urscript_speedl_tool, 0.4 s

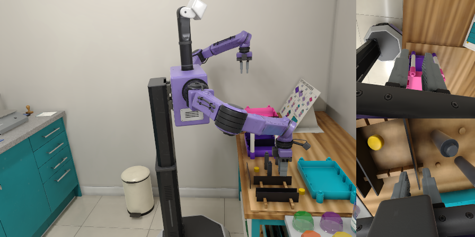R 401 650 1024, -1 100 0, 16 0 99, 24. L 403 331 1737, 0 100 0, 97 0 -24, 25. Base. Camera 1550, -3 33 94, 100 9 0

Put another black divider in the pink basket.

speedl(in_tool([0.000, 0.001, 0.047, -0.01, -0.02, -0.02]), a=5) # right
rq_move(190) # right
speedl(in_tool([0.000, 0.000, 0.000, 0.00, 0.00, 0.00]), a=5) # left
rq_move(188) # left
set_base([0.000, 0.000, 0.000])
